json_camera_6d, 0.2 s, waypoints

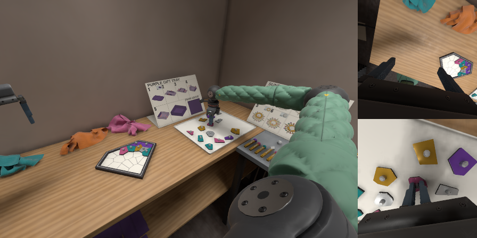R 215 22 1034, 0 87 49, 44 -44 78, 11. L -535 24 476, 0 87 49, 67 -36 64, 110. Base. Camera 551, 0 -87 -49
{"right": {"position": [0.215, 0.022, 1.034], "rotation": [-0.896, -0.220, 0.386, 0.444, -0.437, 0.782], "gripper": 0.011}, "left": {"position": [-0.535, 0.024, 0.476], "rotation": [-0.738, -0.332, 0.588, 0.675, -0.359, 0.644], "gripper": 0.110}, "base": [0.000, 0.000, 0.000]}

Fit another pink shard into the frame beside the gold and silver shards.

{"right": {"position": [0.214, 0.014, 1.029], "rotation": [-0.896, -0.221, 0.386, 0.445, -0.438, 0.781], "gripper": 0.000}, "left": {"position": [-0.535, 0.024, 0.477], "rotation": [-0.738, -0.332, 0.588, 0.675, -0.359, 0.645], "gripper": 0.110}, "base": [0.000, 0.000, 0.000]}
